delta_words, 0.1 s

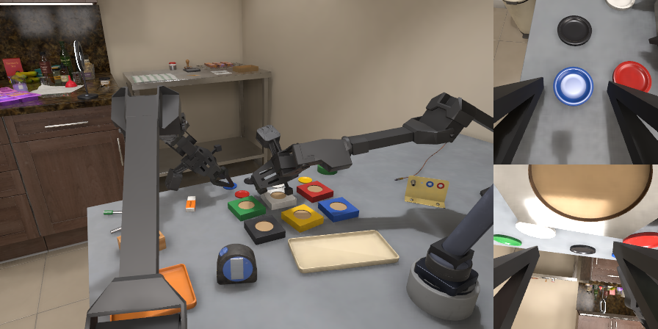R 49 407 808, -31 65 70, -84 15 -51, 66. L -66 416 838, 59 76 27, 42 -1 -91, 57. Camera 439, -1 40 92, 100 2 0

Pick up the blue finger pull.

R right 0 L down 1 close 3
